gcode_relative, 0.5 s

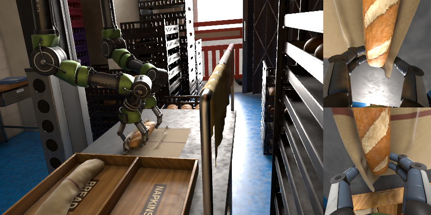R 299 -142 30, 7 0 -100, 100 -2 7, 49, tips 0 -32 145, 12 35 147, -12 32 146. L 300 56 31, 7 0 -100, -100 2 -7, 47, tips 0 32 145, 12 -33 146, -12 -31 146. Base. Camera 717 -1063 470, -29 91 -29, 96 28 -8

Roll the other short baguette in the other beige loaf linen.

T1 G91 G1 X-0.2 Y-0.3 Z-1.1 A-0.1 B0.2 C0.2 S34.0
T2 G91 G1 X-0.8 Y0.3 Z-1.1 A-0.1 B0.6 C0.0 S31.8
